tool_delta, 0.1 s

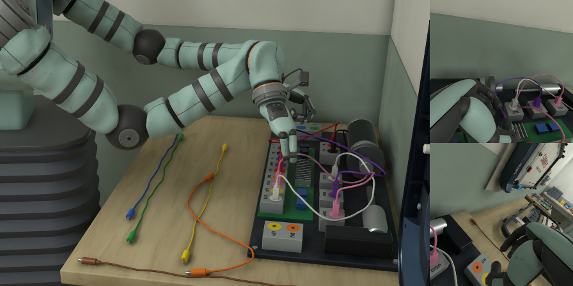R 146 483 1020, 21 98 -5, 5 -6 -100, 11, tips 14 23 91, 14 56 92, 5 37 62. L 184 506 1272, -6 63 -77, -100 -7 1, 12, tips 14 -23 91, 14 -57 92, 5 -36 62. Base. Camera 1484, 0 40 92, 100 -1 0

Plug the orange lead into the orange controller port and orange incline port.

R494506497501501500501t500500500i500500500m500500500 L507507502501499500500t500501500i499500500m500500500 B465471502
